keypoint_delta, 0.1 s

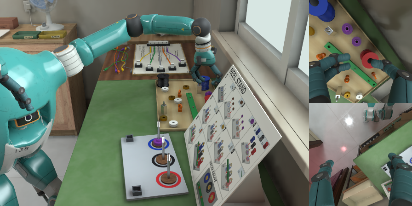R -353 348 617, 0 100 0, 54 0 84, 126, tips 0 -75 146, 12 74 147, -12 74 147. L 207 531 1193, 16 99 1, 72 -11 -69, 43, tips 0 31 129, 12 -29 131, -12 -29 130. Base. Camera 628, -1 46 89, 100 2 0

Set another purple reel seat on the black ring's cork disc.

R500500500 L515510523499499497504499503t500500500i500500500m500500500 B500500500
